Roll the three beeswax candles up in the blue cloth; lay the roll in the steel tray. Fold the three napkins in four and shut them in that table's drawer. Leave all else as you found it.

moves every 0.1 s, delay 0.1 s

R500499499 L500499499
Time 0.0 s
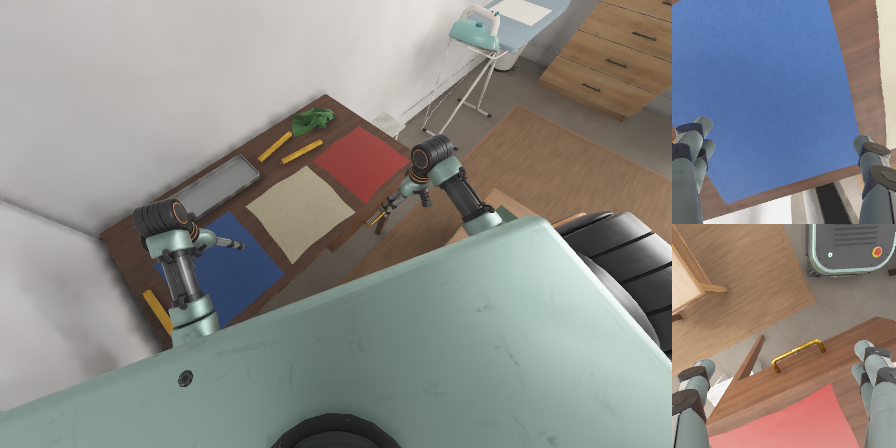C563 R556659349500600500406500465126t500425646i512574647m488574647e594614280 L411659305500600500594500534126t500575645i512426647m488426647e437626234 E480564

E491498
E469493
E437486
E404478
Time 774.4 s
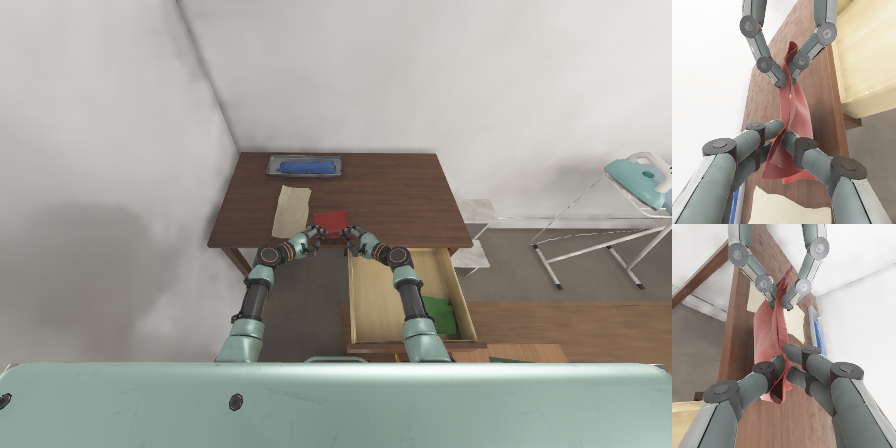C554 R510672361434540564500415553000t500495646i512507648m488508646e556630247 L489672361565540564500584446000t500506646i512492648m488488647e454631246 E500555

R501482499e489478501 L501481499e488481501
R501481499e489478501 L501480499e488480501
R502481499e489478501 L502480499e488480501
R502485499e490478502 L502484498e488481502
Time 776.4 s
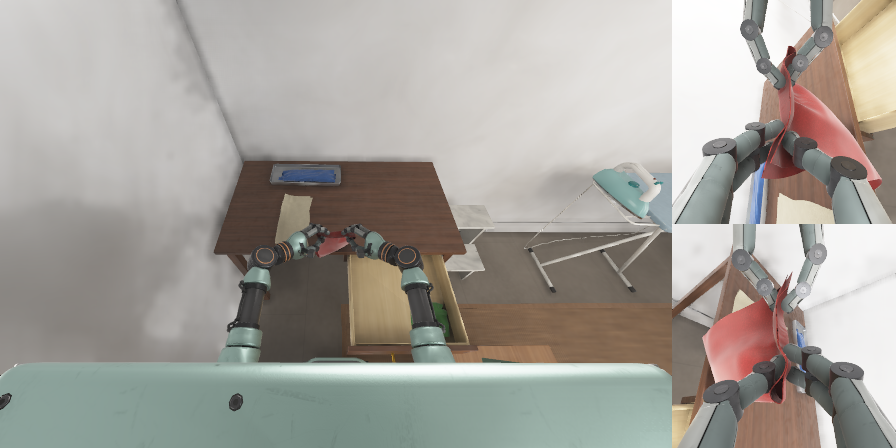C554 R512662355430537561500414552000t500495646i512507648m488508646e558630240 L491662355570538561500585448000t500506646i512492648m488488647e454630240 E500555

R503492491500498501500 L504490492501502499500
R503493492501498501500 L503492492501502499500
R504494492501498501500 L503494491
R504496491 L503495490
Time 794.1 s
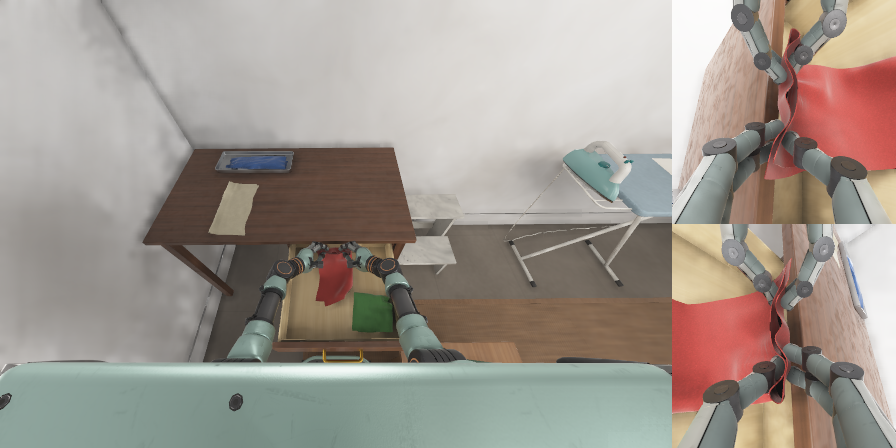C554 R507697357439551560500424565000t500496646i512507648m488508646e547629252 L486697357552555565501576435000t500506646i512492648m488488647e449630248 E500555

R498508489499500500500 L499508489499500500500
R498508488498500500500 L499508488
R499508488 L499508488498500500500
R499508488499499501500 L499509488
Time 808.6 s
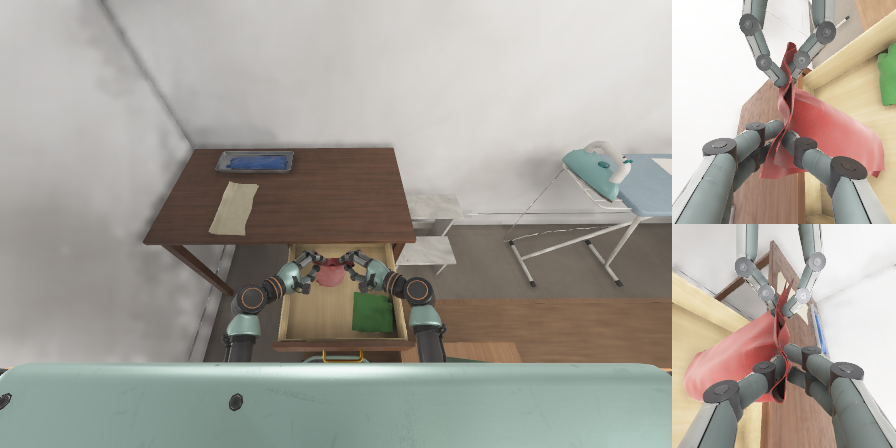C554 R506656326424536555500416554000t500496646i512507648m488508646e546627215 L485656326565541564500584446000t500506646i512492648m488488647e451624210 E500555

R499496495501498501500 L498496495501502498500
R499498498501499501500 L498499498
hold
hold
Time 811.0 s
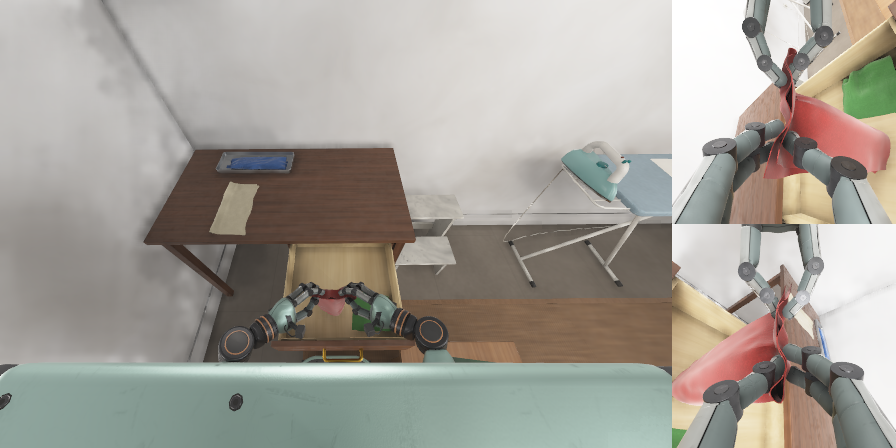C554 R506664313422535553500416554000t500496646i512507648m488508646e548623207 L485664313566541563500584446000t500506646i512492648m488488647e449620201 E500555

R499546573494506495500 L499546573494495504500
R499543562495507495500 L499543562495494504500
R499541556496506495500 L499541556496494504500
R499536548496505495500 L500536547496495504500
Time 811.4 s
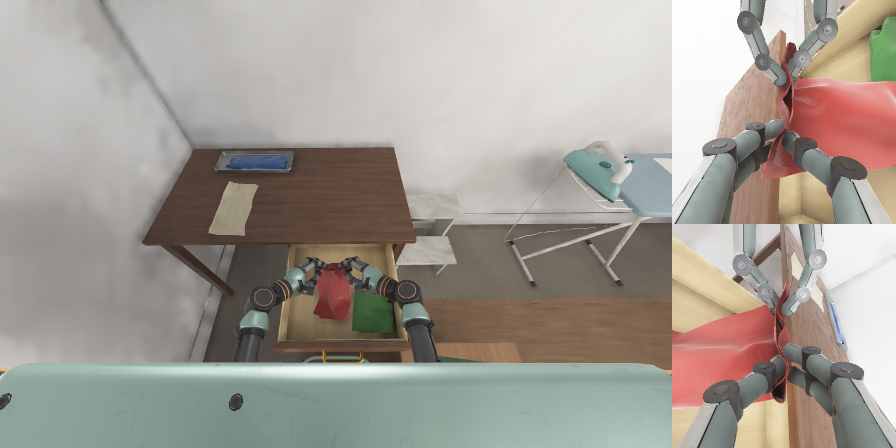C554 R506681337429542556500420560000t500496646i512507648m488508646e548630233 L485681337560548564501580440000t500506646i512492648m488488647e449630228 E500555

R499532543497505495500 L500532542497496504500
R498524532498504496500 L499524533497497503500
R498517524498504497500 L499517524498497502500
R499510514 L499510514499498502500
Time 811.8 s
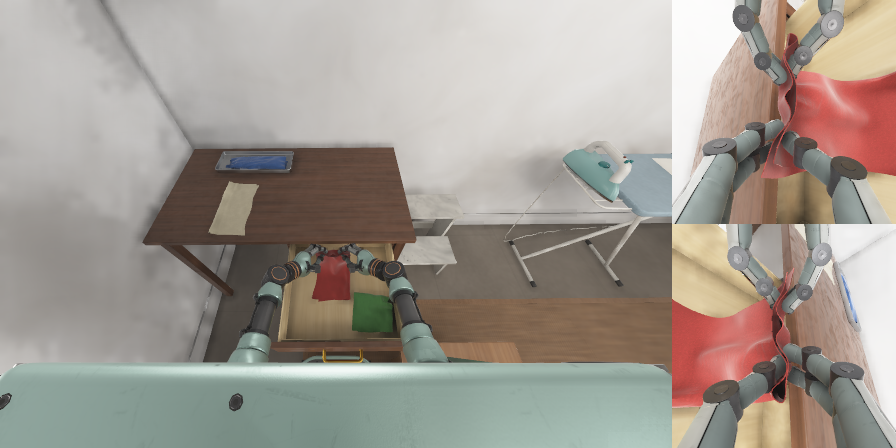C555 R506694356435549559499423564000t500496646i512507648m488508646e548629251 L485694356553554565500577436000t500506646i512492648m488488647e449630245 E500555

R499506508499501499500 L500506508
L499504503
R499502501 L499503500500499500500
R499501500
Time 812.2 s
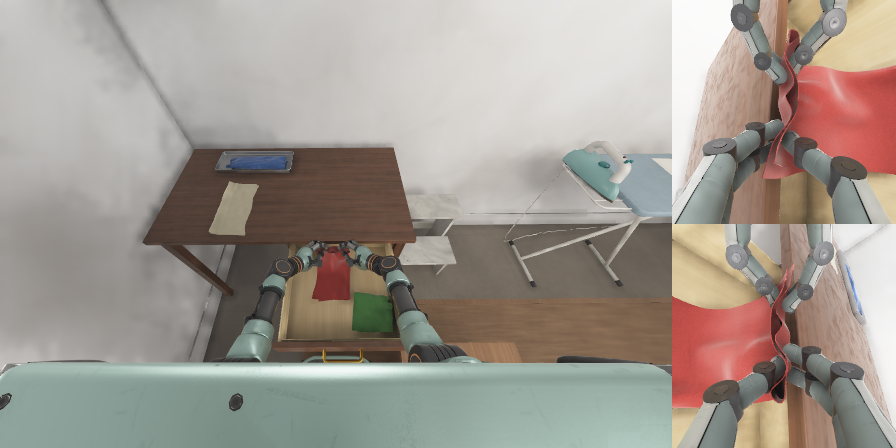C554 R506695358436550559499424564000t500496646i512507648m488508646e548629255 L485695358552555566500577436000t500506646i512492648m488488647e449630249 E500555

hold
hold
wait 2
R499503496 L499503496499500500500
R499506493 L499505493
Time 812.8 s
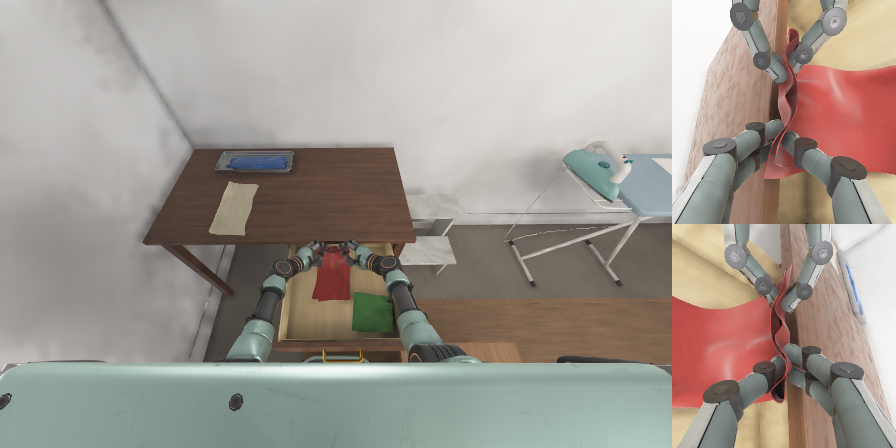C554 R506695358436550559499423564000t500496646i512507648m488508646e548629254 L485695358552555566500577436000t500506646i512492648m488488647e449630248 E500555

R499507491499500500500 L499507491499500500500
R499508489 L499507490499500500500
R499508489499500500500 L499508489499500500500
R499508489498500500500 L499509488498501500500
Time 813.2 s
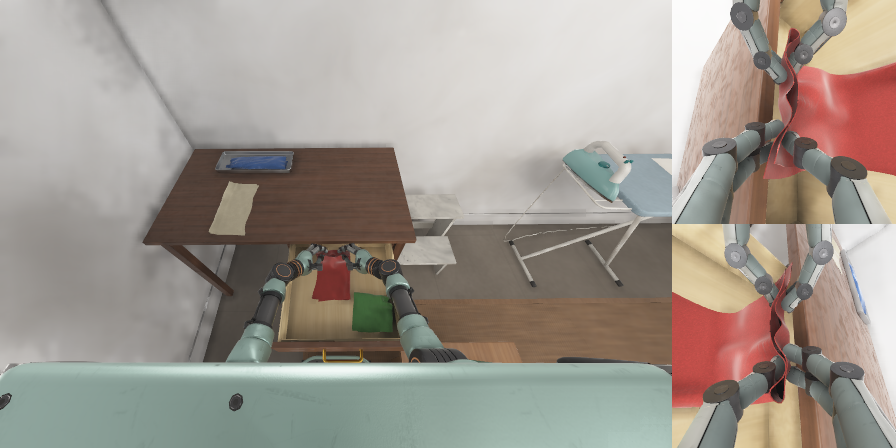C554 R506698354436551558499424565000t500496646i512507648m488508646e548629252 L485698354551556565500575434000t500506646i512492648m488488647e449630246 E500555

R499509488 L498509488
R498509488499500500500 L498508489499500500500
R498508488499500501500 L499509488498500499500
R499507489499500501500 L500508488
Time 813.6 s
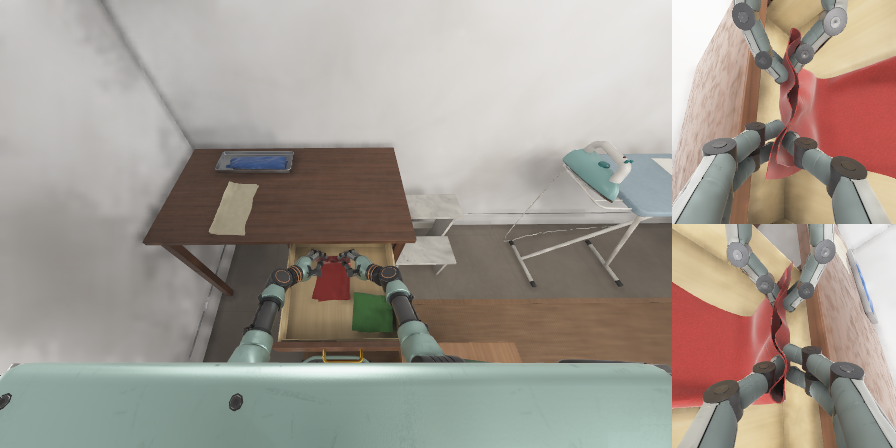C554 R505701350436552557500426567000t500496646i512507648m488508646e548630249 L485701349552558563500574432000t500506646i512492648m488488647e449630243 E500555

R500508489498500500500 L499507489499500500500
R500507489 L499507490499500500500
R499507489499500500500 L499507489
R499507489499500500500 L499507489499500500500
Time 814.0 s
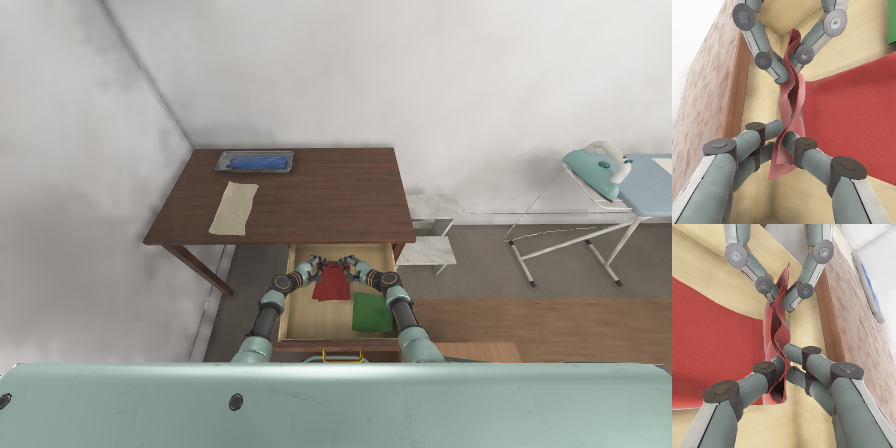C554 R505704345436553556500427569000t500496646i512507648m488508646e548630246 L485704345552559562500572431000t500506646i512492648m488488647e449630240 E500555

R499507489499500500500 L499507489498500500500
R499506489499500500500 L500507488
R499506490499500500500 L500506489
R499506490498500500500 L499505490499500499500
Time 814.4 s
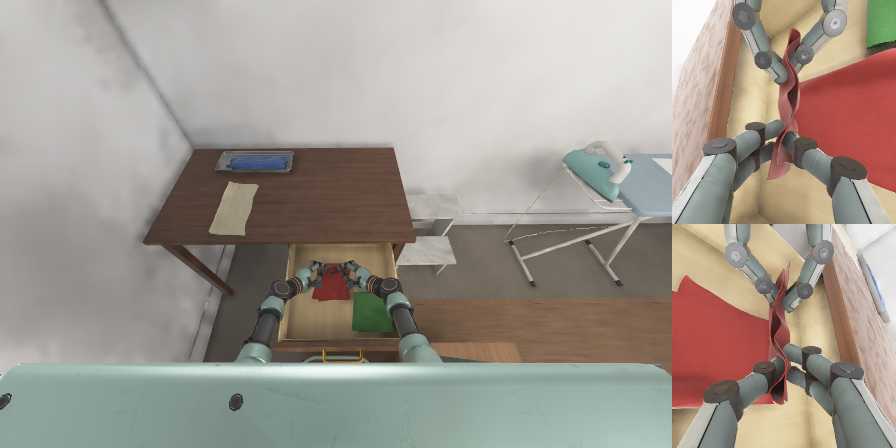C554 R505707340436554555500429570000t500496646i512507648m488508646e548630243 L485707340552560561500571429000t500506646i512492648m488488647e449630237 E500555

R499505490 L499506491
R499505491 L499506491499501500500
R499505492 L499505492499501500500
R500504493499500500500 L499504494499500500500
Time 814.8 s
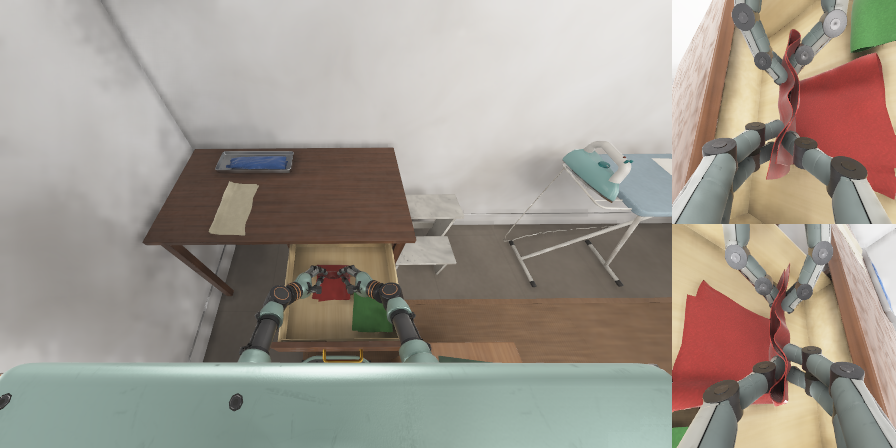C554 R505709336436554554500430571000t500496646i512507648m488508646e548630241 L485708336553561559500570428000t500506646i512492648m488488647e449630235 E500555

R500503496 L499503496
hold
hold
hold
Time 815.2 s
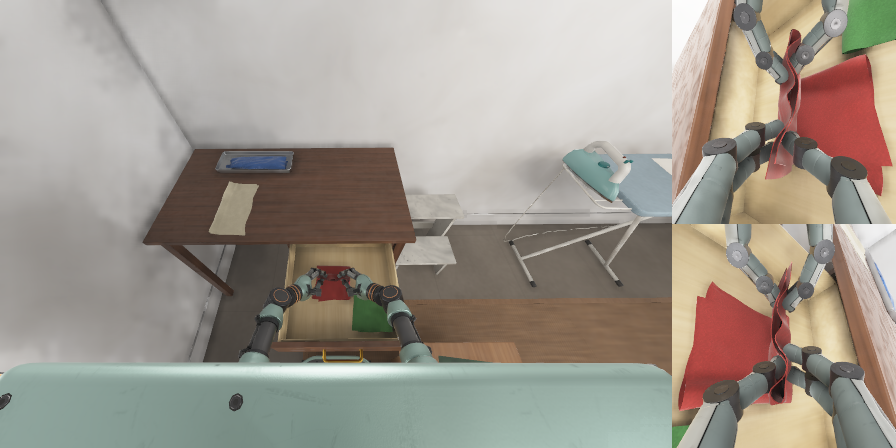C554 R505709335436555554500430572000t500496646i512507648m488508646e548630240 L485709335553561559500569428000t500506646i512492648m488488647e449630234 E500555

R499501500
R499502499 L500502499
R499504497 L500505497
R499506495499500500500 L499507494499500500500
R499507493 L499508493
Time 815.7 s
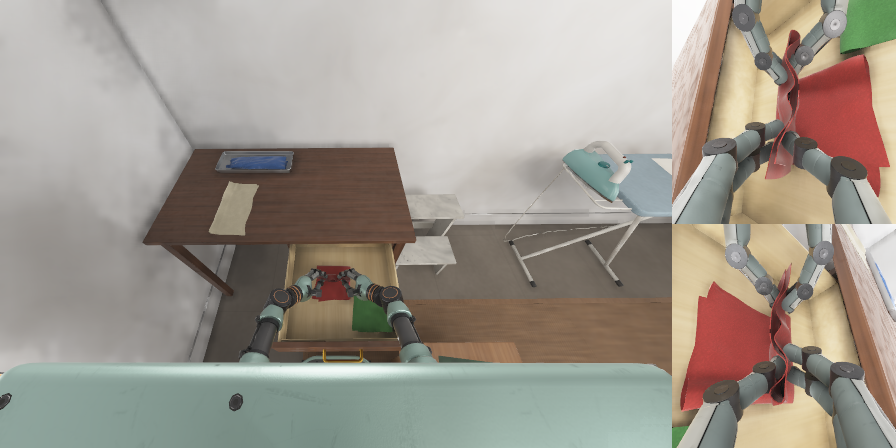C554 R505710334436555553500431572000t500496646i512507648m488508646e548630240 L485710334552562559500569427000t500506646i512492648m488488647e449630234 E500555

R499508492499500499500 L500509492499499500500
R500510492499500499500 L500510492
R499510492498500500500 L499510492499500500500
R499509493 L499510493499500500500
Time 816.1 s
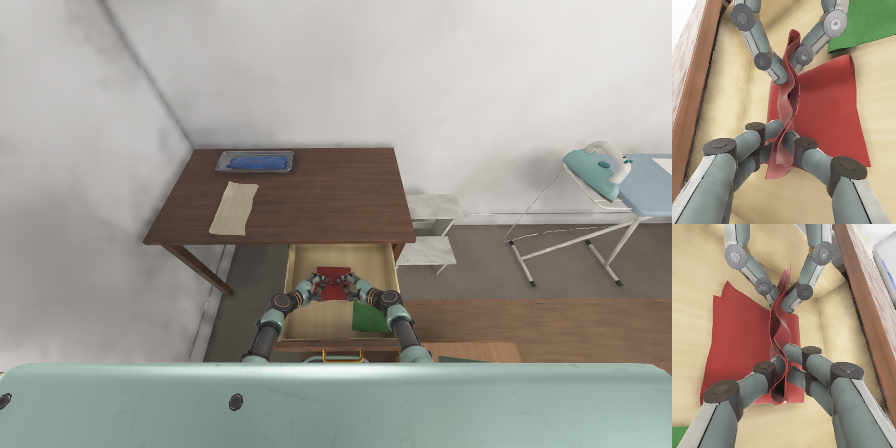C554 R505714330436557552500433574000t500496646i512507648m488508646e548630240 L485714330552563558500567426000t500506646i512492648m488488647e449630234 E500555

R499508495499500499500 L499510494499499501500
R500509495 L500509495
R499509496 L500509495499500500500
R499509496499500499500 L499509496499500500500
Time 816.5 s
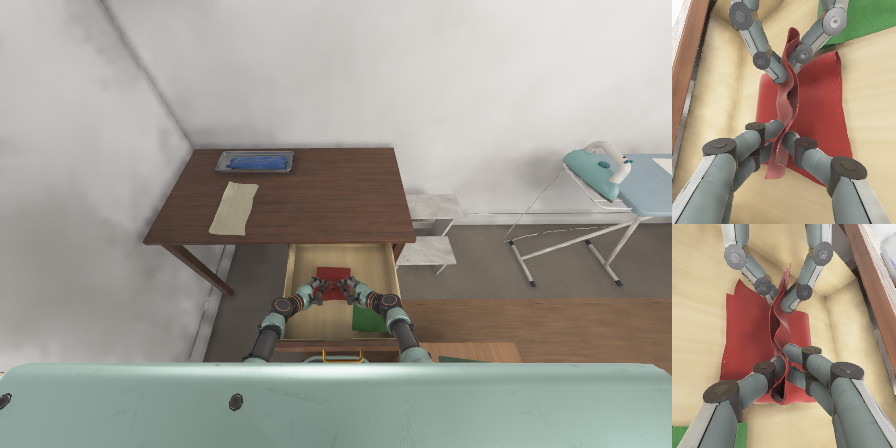C554 R505717328436558551499433574000t500496646i512507648m488508646e548630240 L485717328551564558501567425000t500506646i512492648m488488647e449630234 E500555

R499509497 L499510496
R499509497 L499509497
R500509497499501500500 L499509497499499501500
R500508497 L500508497
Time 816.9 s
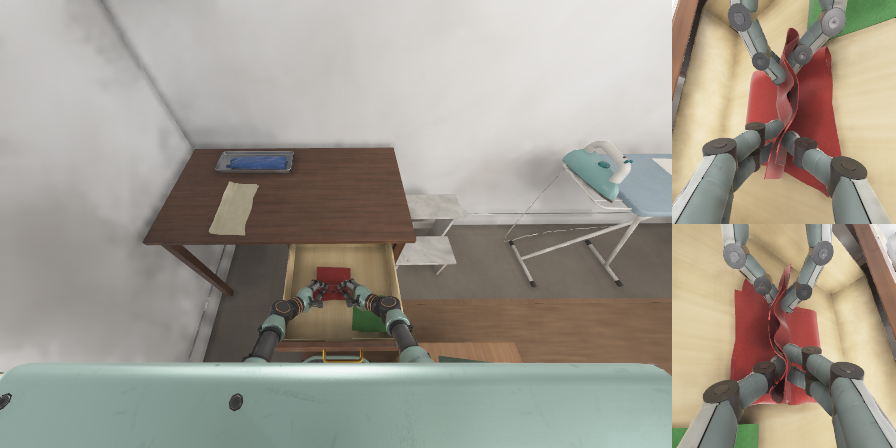C554 R505720327437559551500434575000t500496646i512507648m488508646e548630242 L485720327550565557500566425000t500506646i512492648m488488647e449630235 E500555

R499505498 L500506498
R499504498500500499500 L499504499
hold
hold
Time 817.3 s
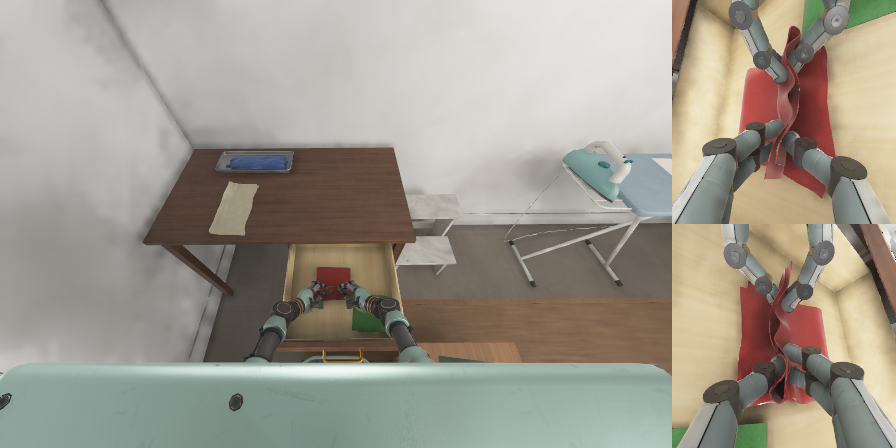C554 R505721326438559551499434576000t500496646i512507648m488508646e548630242 L485721326550565557500566425000t500506646i512492648m488488647e449630235 E500555

hold
hold
hold
L500502500
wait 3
Rt500513493i500488494m500491496 Lt500486492i500513494m500512495
Rt500502497i500497497m500498499 Lt500496496i500504496m500505497
Rt500491499i500505498m500504500 Lt500506499i500495499m500499500
Rt500489500i500507499m500506500 Lt500509500i500493499m500496500
Rt500488501i500508500m500507501 Lt500510500i500492500
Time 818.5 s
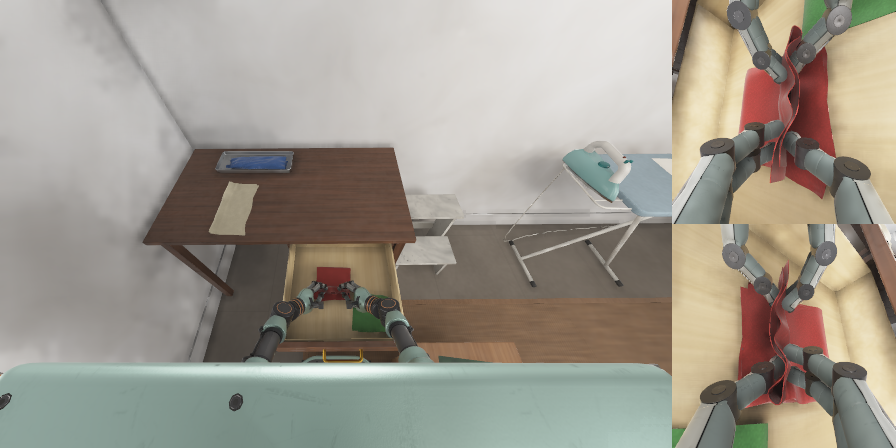C554 R505721326438559551499435576004t500489645i512510646m488511646e548630242 L485721326550565557500566424005t500511645i512489646m488488646e449630236 E500555

Rt500494501i500505501m500504501 Lt500505500i500496500
Rt500499500i500502500 Lm500499500
Rt500499500i500502500m500502500 Lt500502500i500498500m500497500
R499500500t500494500i500506500m500506500 Lt500506500i500494500m500494500
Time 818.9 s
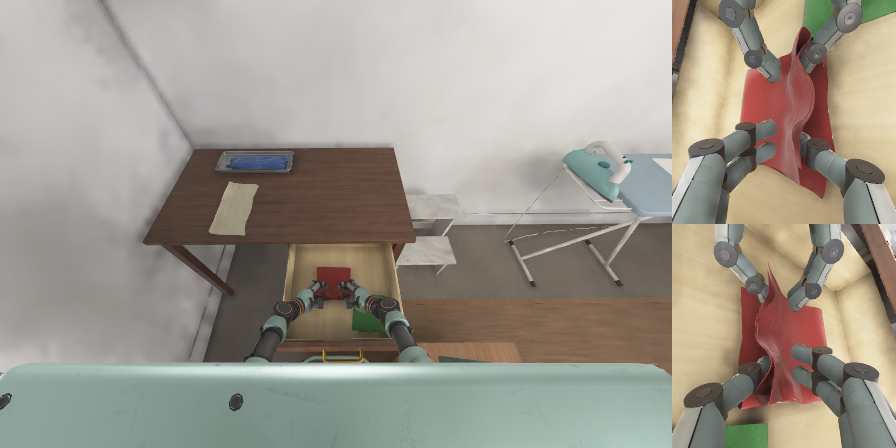C554 R505721326438559551499435576015t500483645i512515647m488515647e548630242 L485721326550565557500566424016t500517645i512485646m488484647e449630235 E500555

R499499499t500499500i500502500m500502500 L500500499t500502500i500498500m500498500
R499498498t500492500i500509500m500509500 L499498498t500509500i500491500m500491500
R500497498t500491500i500509500m500509500 L499497497t500508500i500491500m500491500
R499496497t500492500 L499497496m500492500
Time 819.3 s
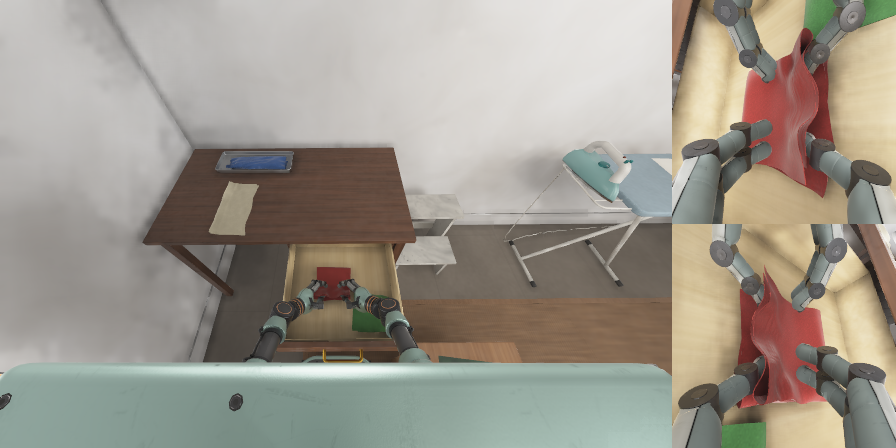C554 R506720326438560551499435576033t500474646i512524647m488524647e548630240 L485720325550565557500566424033t500526645i512476646m488475647e449630234 E500555

R499496496 L499497495
R499497493 L499498494
R499498491 L500498492
R499497490 L500498489
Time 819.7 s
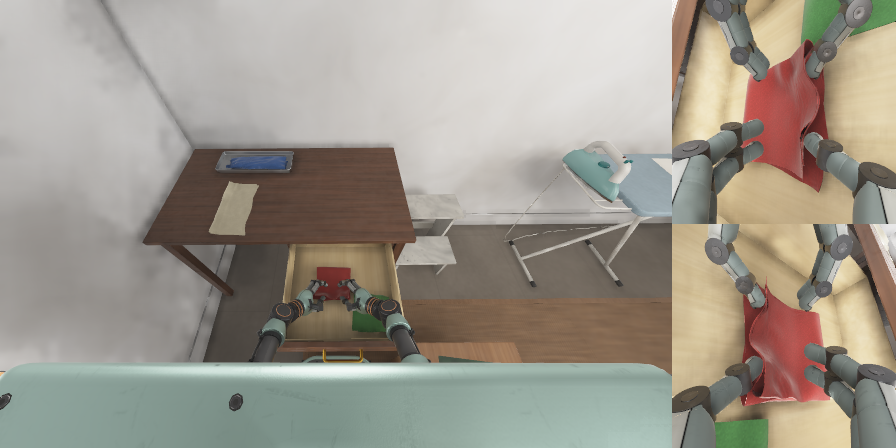C554 R505718323438560551499435576038t500472646i512527647m488527647e547630236 L485718323550566557500566424038t500528645i512473646m488473647e450630230 E500555

R500496488 L499496488
R500494488 L499494488
R499492488 L499492488
R499488490 L499488490
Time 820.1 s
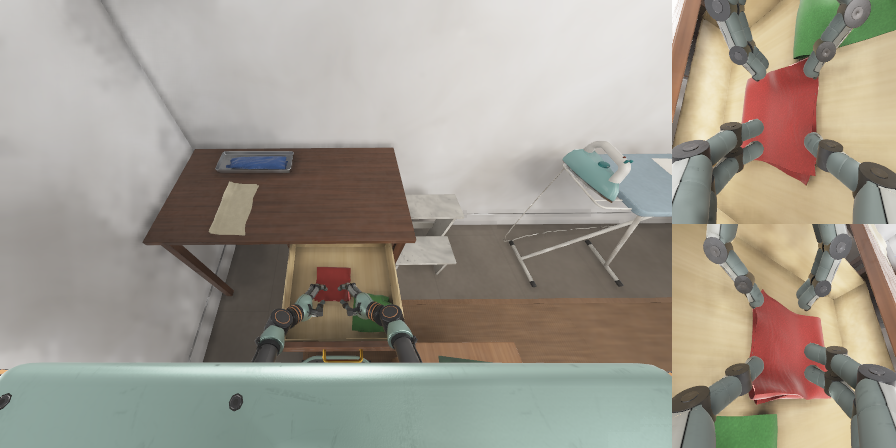C554 R505715318438560551499435576038t500472646i512527647m488527647e546630228 L485715318550566557500566424038t500528645i512473646m488473647e451628223 E500555

R499484491t500499500 L499484491t500501500
R500484494 L498484493
R500487497 L495486497
R500488500 L493487499
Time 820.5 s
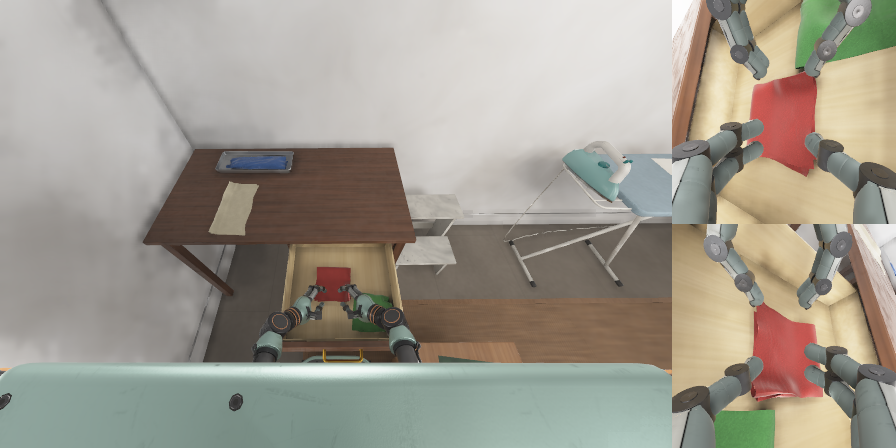C554 R506707316438560551499435576039t500471646i512527647m488527647e545628221 L484707315549565557500566424039t500529645i512473646m488473647e452627216 E500555

R500489500 L492487499
R500488500 L492487498
R500488500 L493487498
R500493500 L495491499
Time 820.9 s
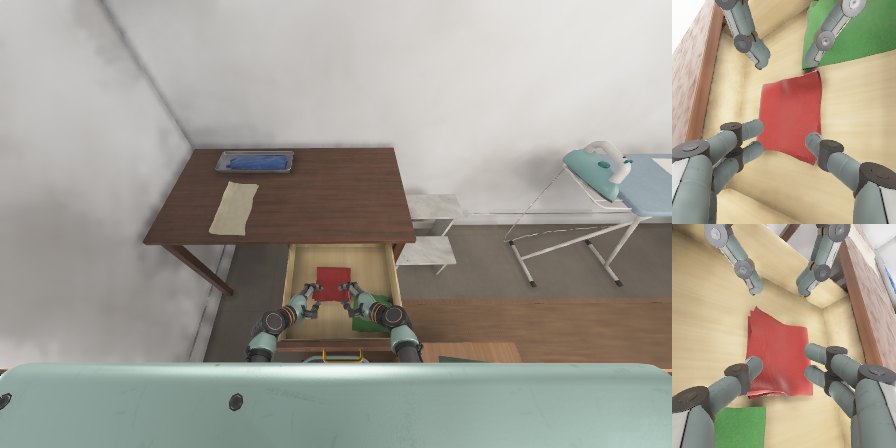C554 R506702316438560551499435576039t500471646i512527647m488527647e544627218 L481701315550565557500566424039t500529645i512473646m488473647e450626212 E500555

R500498500
hold
hold
R499502504 L498496505t500502500i500498500m500498500
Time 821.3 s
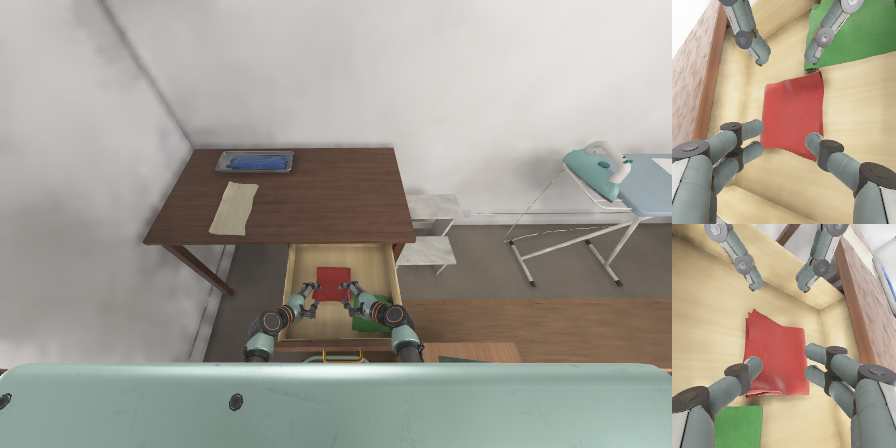C554 R506701316438560551499435576039t500471646i512527647m488527647e544627217 L481700315550565557500566424039t500529645i512473646m488473647e450625212 E500555

R498503508499500500500 L497489510t500508500i500491500m500492500
R498503511 L496485513499500499500i500492500m500492500
R499503512498500500500 L495484514
R499503514 L495482518
